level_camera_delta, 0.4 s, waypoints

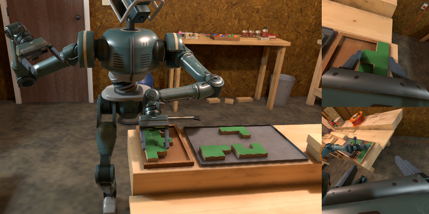R -421 304 1079, 73 51 -45, -61 21 -76, 110. L 8 558 933, 13 64 -75, -98 0 -17, 78. Base. Camera 602, 2 39 92, 100 -5 0

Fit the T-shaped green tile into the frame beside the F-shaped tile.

R500500500 L498507499500501500490
